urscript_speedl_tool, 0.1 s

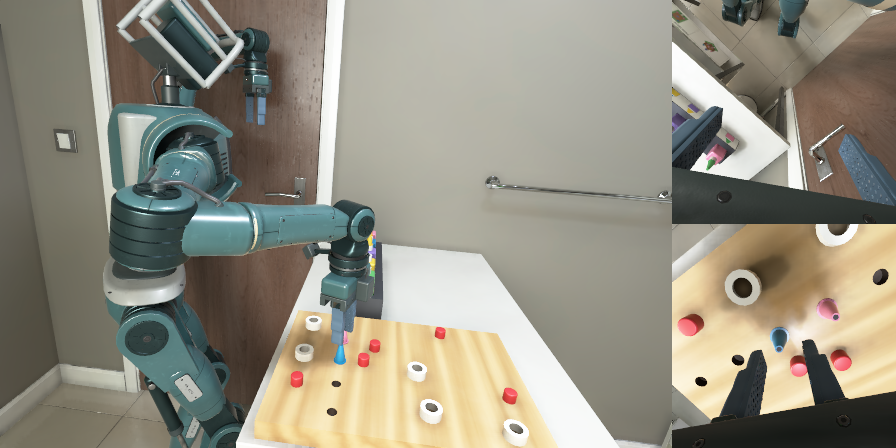R 39 385 595, 1 100 1, 42 -1 91, 35. L -233 51 1145, 0 100 0, -45 0 89, 110. Base. Camera 479, 2 29 96, 100 -7 0

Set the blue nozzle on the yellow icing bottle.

speedl(in_tool([0.000, 0.000, 0.000, 0.00, 0.00, 0.00]), a=5) # right
rq_move(174) # right
speedl(in_tool([0.000, 0.000, 0.000, 0.00, 0.00, 0.00]), a=5) # left
rq_move(0) # left
set_base([0.000, 0.000, 0.00])
